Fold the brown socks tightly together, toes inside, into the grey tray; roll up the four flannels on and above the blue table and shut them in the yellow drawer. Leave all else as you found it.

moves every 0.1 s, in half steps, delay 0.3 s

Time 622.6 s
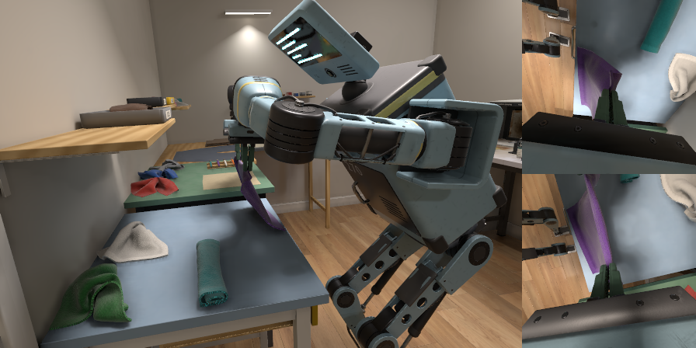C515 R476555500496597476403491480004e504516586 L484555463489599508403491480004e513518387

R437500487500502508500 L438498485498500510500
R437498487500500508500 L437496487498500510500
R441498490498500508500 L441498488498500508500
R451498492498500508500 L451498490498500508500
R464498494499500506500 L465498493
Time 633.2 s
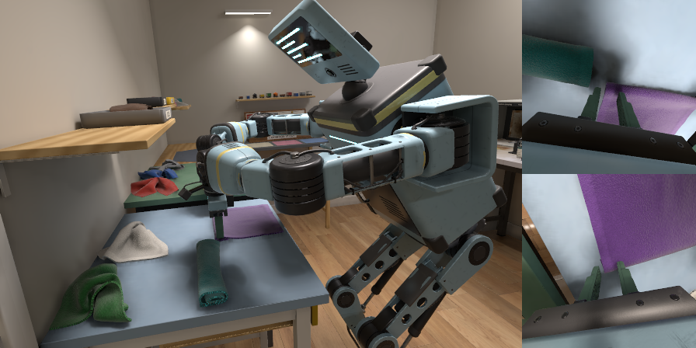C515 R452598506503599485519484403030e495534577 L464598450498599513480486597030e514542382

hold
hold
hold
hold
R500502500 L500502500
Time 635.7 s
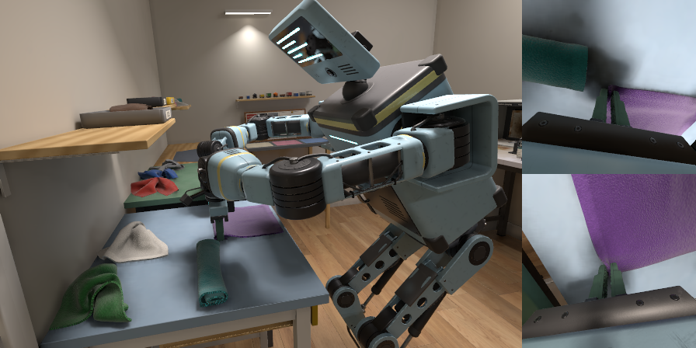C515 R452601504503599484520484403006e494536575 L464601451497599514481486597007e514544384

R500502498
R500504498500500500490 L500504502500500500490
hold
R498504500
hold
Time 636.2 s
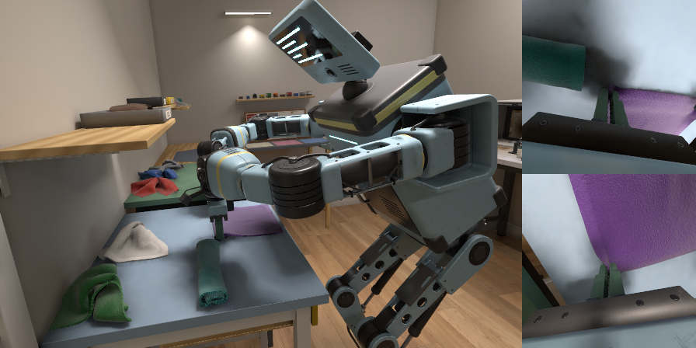C515 R452601503503599485520485403005e494535575 L464601452498599514480486597006e514543384

hold
R500490500494500499500 L500492500506500501500
R502474500484500497500 L502478500516498503500
R506460501475500495500 L504464501525498505500
R510450500469498493500 L508452502533500507500
R513448499465498493500 L510450500537500508500
R515452497463500490500 L511454498537500508500
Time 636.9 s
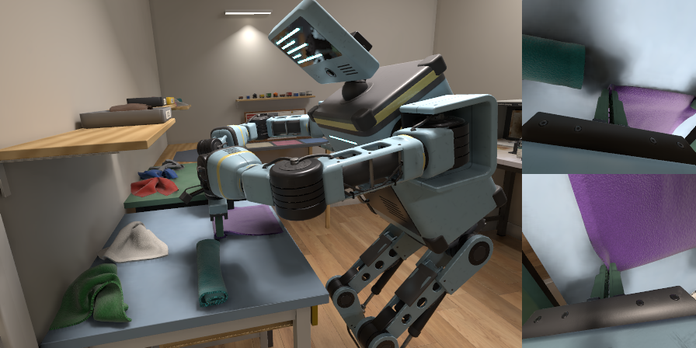C515 R453598503504597477519477405004e497535579 L464597452496598522480478595004e516544379

R515458495463500490500 L511458496537500508500
R516458493463502490500 L513458495538498506500
R514456491464506486500 L514456491536494502500e537518453
R514454491467510483500 L515454489535490497500e536514456
R515456489469510481500 L515454487536490495500
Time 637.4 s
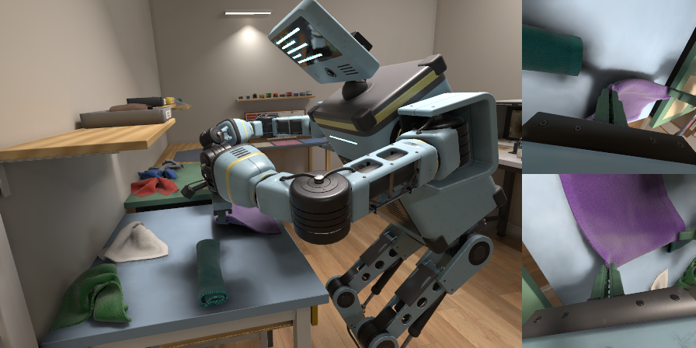C515 R456586503511586450517449416004e503536587 L467586452489586550482449584004e523548366

R515458487469510481500 L515458487536490495500
R515460487469512481500 L515460487536490495500
R515464487469512481500e519506516 L513464486534490493500
R513470488474510476500e512500511 L513472486532488486500
R512476490481510472500e507504506 L513478488530488482500
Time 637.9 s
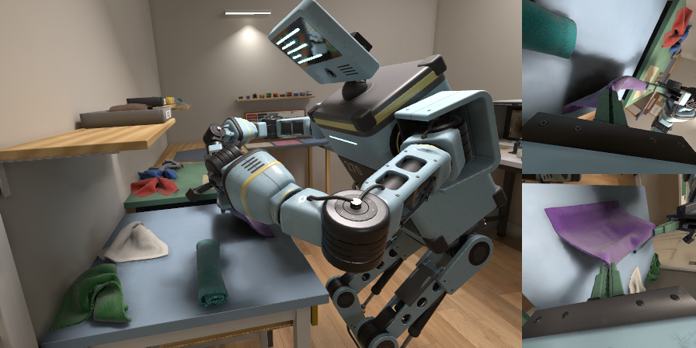C515 R460572500517562424499423437004e510540594 L471572449484562577474423558003e535555353

R513480488486512468500 L513480488527490477500
R513482488487512467500 L513480488526490475500
R513484488487512467500 L513482488526488475500
R511484488487512467500 L511484488526488475500
R509484488487510467500 L510486490524490474500
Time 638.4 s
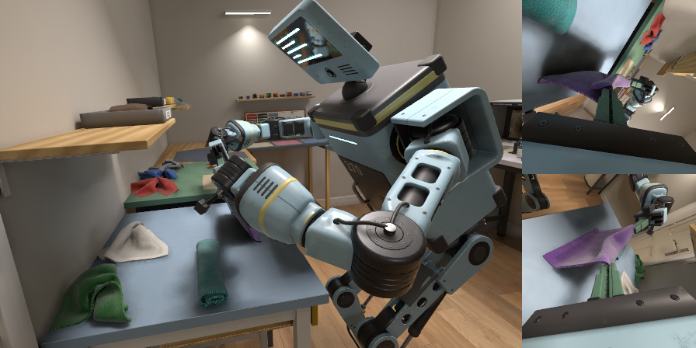C515 R464565497520543412475415453004e512540595 L474566445483543589459415533003e542560349

R508488490487510467500 L508488490524490474500e522512490
R506490489487512467500 L506490489526490473500e525512489
R506492489489512465500 L504492489524490472500
R504496489497510465500 L504496489518490471500
R502498488504506464500 L504498489511492468500
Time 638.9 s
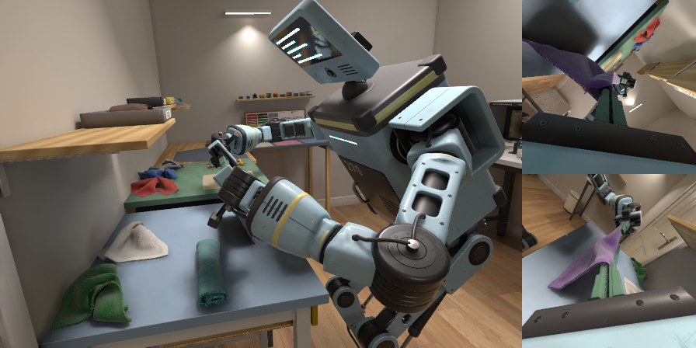C515 R466561494522525406445423467004e513543596 L477562442482526595436423509003e549564346

R502500488506506464500 L504500489510494463500
R504502491506506464500 L502500488510494463500
R504500491506506464500e495490497 L502502488509494465500
R502498488506506464500 L502500488507494465500
R501498488508506463500 L501500488507494465500e504484489
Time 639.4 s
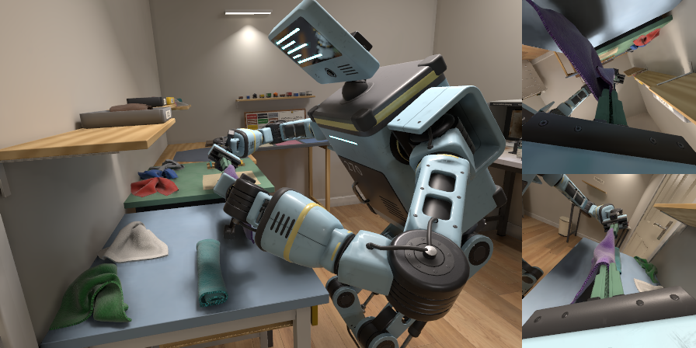C515 R468560490520517403418448474003e513544596 L479560439480517597415448491003e553565344

R502502490508506463500 L500500490509494465500e504486491
R502500490506506464500 L502500490510494463500e506490493
R502500490506506464500 L502500490510496463500e506490493
R502500490506506462500 L502500488509496465500
R500500490506506462500 L502500488509494465500
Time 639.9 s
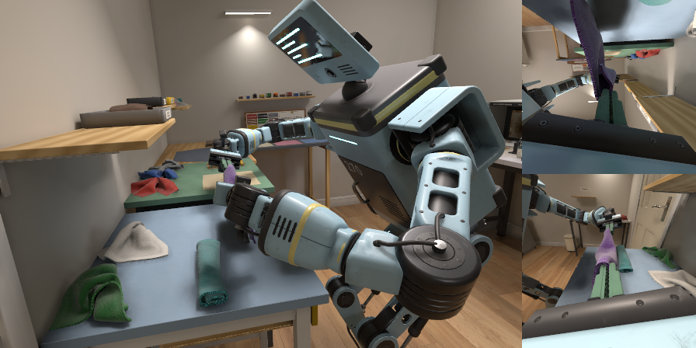C515 R468560487520515403405481477003e511542595 L479560436480515597404480483003e555562341

R501500488507506465500 L502500490508494463500
R502500490507506465500 L502500490507494465500
R502500490506506464500 L502500488507494465500
R502500490506506464500 L502500488509496465500
R502500490508504463500e491486494 L502500490510496463500
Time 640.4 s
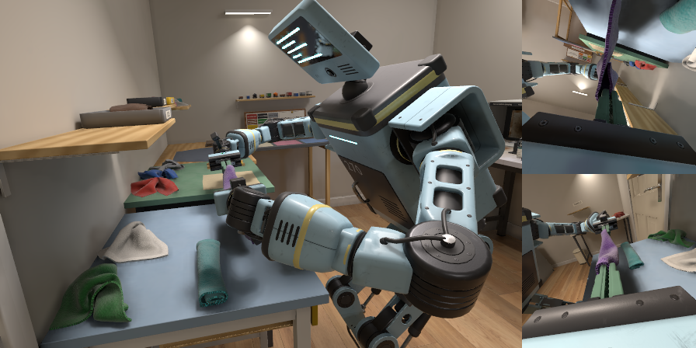C515 R469560485520514403403512481003e510541594 L480560433480514597403512478003e556560340

R502500490508504463500 L502500490508496463500
R502500490507506465500 L502500490507494465500e505498497
R502500490507506465500 L502500490507494465500e508508500
R502500490506504462500 L502500490510496463500e508510500
R502498490506504464500 L502500490510496463500e507500497
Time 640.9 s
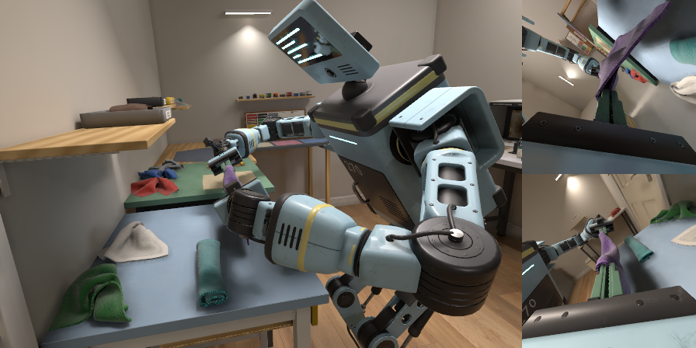C515 R469560482520514403413549489003e508539593 L480560430480514597416548476003e558558338

R502500490507506465500 L502500488507494465500e507498495
R502500492508506463500 L502500488507494465500e509504498
R502500492506504462500 L502500490508496463500e506504499
R502498492505504466500 L502500492509496467500e505496497
R501502494505504478500 L501500496506498481500e503494497
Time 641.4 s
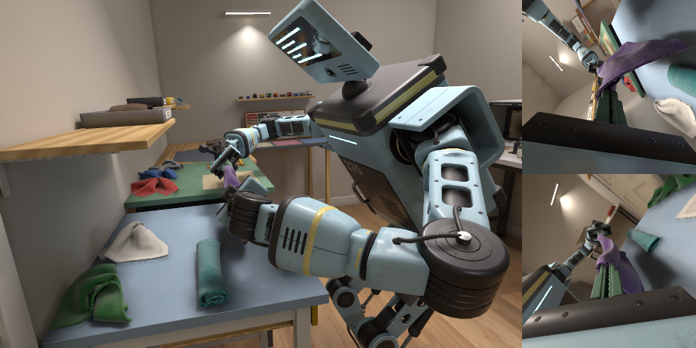C515 R470560479520513403432573496003e507537592 L481560427480513597436573477003e560559337

L500500498502498492500
hold
R500500500
hold
R501498496502500488500 L501498496502500488500e500506502
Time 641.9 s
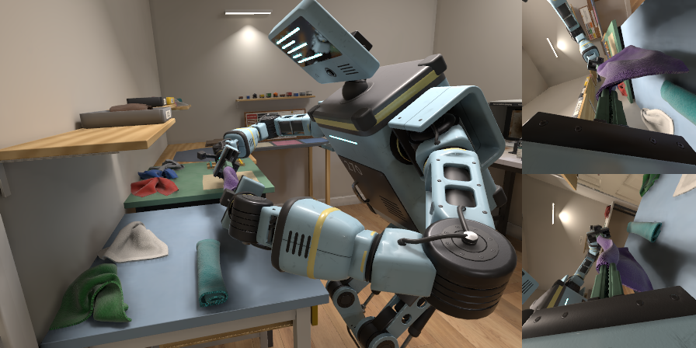C515 R470560478520512403451587501003e506536591 L481560426479513597455587479003e561558337

R502496492506502473500 L502496492506498473500
R502498490507504465500 L502498490509496465500e504506501
R502498492507506465500 L502498490509496465500e505512503
R502500492507506465500 L502500490507496465500e504508501
R502500490508504463500 L502500490508496463500
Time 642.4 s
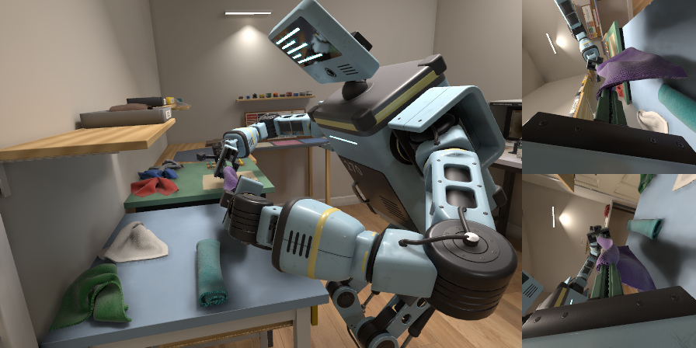C515 R470560477521512403463593504003e505535590 L481560425480513597467593481003e562559337

R502500490508504463500 L502500490508496463500e504500499
R502500492508504463500 L502500490507496465500e504502499
R502500492507504465500 L502500492507496465500e505498497
R502500492507506465500 L502500492508496463500
R502500492507506465500 L502498492508496463500e504498499
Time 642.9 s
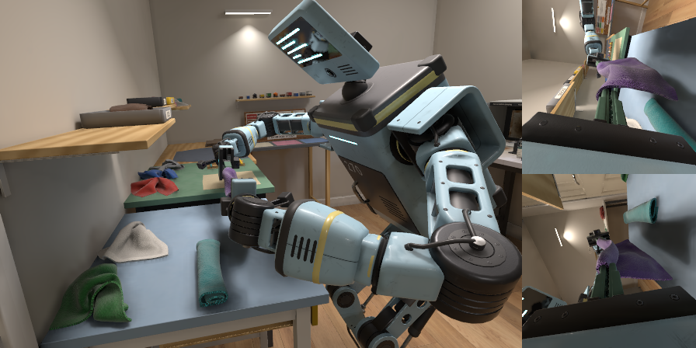C515 R471560474520513403493599511003e504533589 L482560422480512597498599487003e563560337

R502500490507504465500 L502500490507494465500e506504499
R502500490508504463500 L500502490507494465500
R502500490508504463500 L502502490507496465500
R502498492508504463500 L502500490508496463500e504504501
R502500492507506465500 L502500490508496463500
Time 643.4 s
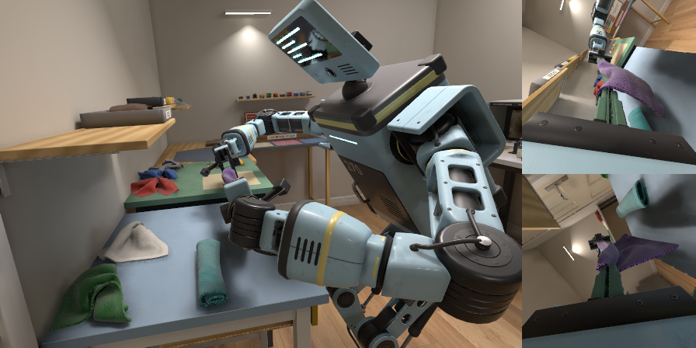C515 R471560472520513403527595518003e502530587 L482560420480512597532595495003e564560336

R502500490507506465500 L502500490508496463500
R502500490508504463500 L502500490506496464500e504502499
R502500490508504463500e492484490 L502500490507496465500e506506499
R502502490507506465500e494480491 L502502492508494463500
R504502491509506465500e494484491 L504502491508494463500
